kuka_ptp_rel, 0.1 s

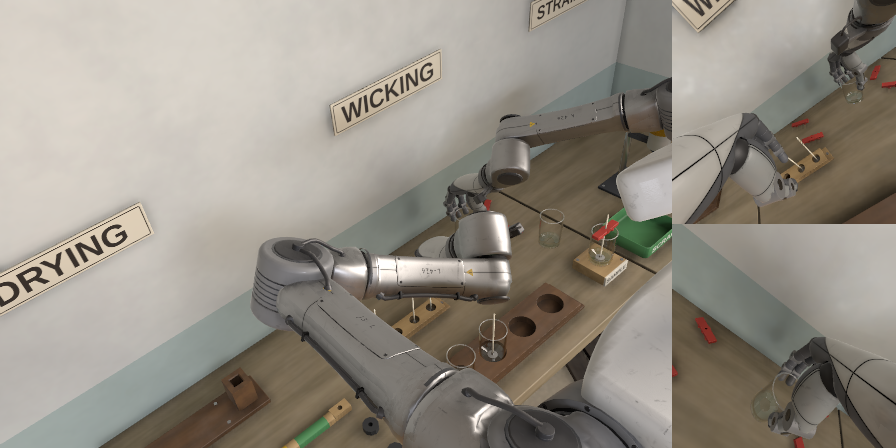R joints 63 65 -79 80 -118 39 -135, 709 -340 89, 0 0 -100, 100 1 0, 46, tips 13 17 134, 25 79 135, 7 80 135, -11 73 132. L joints 88 22 -98 116 42 -86 123, 545 -104 169, 3 0 -100, -100 0 -3, 14, tips 15 -29 134, 17 -72 136, 7 -47 80, -11 -43 71. Torso joints 780. Base. Camera -53 475 1040, 66 -40 -64, -61 -78 -14

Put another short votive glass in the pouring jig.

R: PTP_REL {A1 -0.37, A2 1.34, A3 0.28, A4 4.67, A5 -3.03, A6 1.75, A7 4.17}
R: GRIP(31.7)
L: PTP_REL {A1 -0.80, A2 0.46, A3 -0.17, A4 -2.90, A5 -0.07, A6 2.43, A7 -2.36}
L: GRIP(13.7)
SET_torso({t1 4.4})
